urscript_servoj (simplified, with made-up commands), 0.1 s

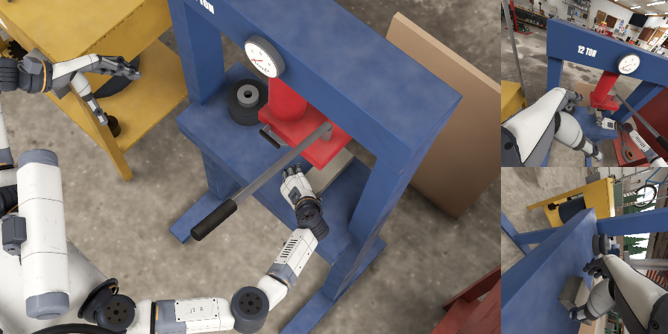R joints 79 45 -95 57 138 -42 -118, 617 -223 933, 61 1 -79, -1 100 0, 77, tips 15 1 124, 21 93 126, 4 93 125, -12 93 122, -28 95 107. L joints 127 49 -55 103 100 -91 102, 360 78 1411, 19 -77 -61, -97 -26 3, 96, tips 15 12 123, 21 -106 124, 4 -106 125, -13 -107 122, -28 -104 102. Torso joints 599. Camera 111 -541 2535, 26 27 -93, 69 -73 -2
right: servoj([1.3849, 0.7915, -1.6546, 0.9982, 2.4036, -0.7417, -2.0634])
right: rq_move(49)
right: set_thumb([0.015, 0.001, 0.124])
right: set_index([0.021, 0.093, 0.126])
right: set_middle([0.004, 0.093, 0.125])
right: set_ring([-0.012, 0.093, 0.122])
right: set_little([-0.028, 0.095, 0.107])
left: servoj([2.2221, 0.8591, -0.9649, 1.8047, 1.7505, -1.5915, 1.7787])
left: rq_move(0)
left: set_thumb([0.015, 0.012, 0.123])
left: set_index([0.021, -0.106, 0.124])
left: set_middle([0.004, -0.106, 0.125])
left: set_ring([-0.013, -0.107, 0.122])
left: set_little([-0.028, -0.104, 0.102])
set_torso([0.599])

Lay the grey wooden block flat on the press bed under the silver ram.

right: servoj([1.3299, 0.6845, -1.6003, 0.7979, 2.4346, -0.8032, -2.1597])
right: rq_move(80)
right: set_thumb([0.015, 0.008, 0.125])
right: set_index([0.021, 0.089, 0.126])
right: set_middle([0.004, 0.091, 0.125])
right: set_ring([-0.012, 0.092, 0.122])
right: set_little([-0.028, 0.092, 0.108])
